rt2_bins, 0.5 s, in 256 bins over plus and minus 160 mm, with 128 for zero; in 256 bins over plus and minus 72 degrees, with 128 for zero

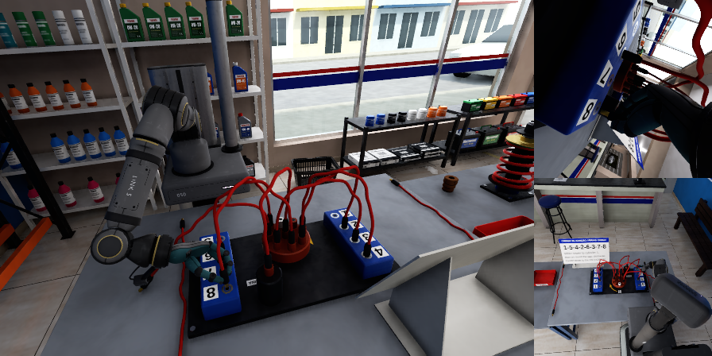R 551 60 103, 62 62 -48, -70 71 2, 10, tips 13 28 104, 17 50 105, 4 50 105. Base. Camera 936 81 531, -86 19 -48, 24 97 -5

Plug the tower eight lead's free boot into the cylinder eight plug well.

0 128 128 122 127 131 127 255 128 128 128 128 128 128 128 128 128 128 128 128
